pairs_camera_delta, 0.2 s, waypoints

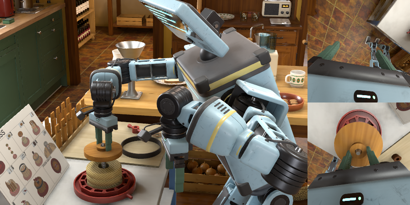R -181 155 1715, -1 94 35, -67 -26 69, 44. L 54 193 1244, 1 93 37, -17 -36 92, 110. Base. Camera 944, 0 -93 -37

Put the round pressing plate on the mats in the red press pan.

R: position x=+0 y=+31 z=+12 rotation rx=-0.1 ry=+0.0 rz=+0.1 grip=-10 | L: position x=+0 y=+0 z=+0 | base forward=+0 left=+0 turn_left=+0.0
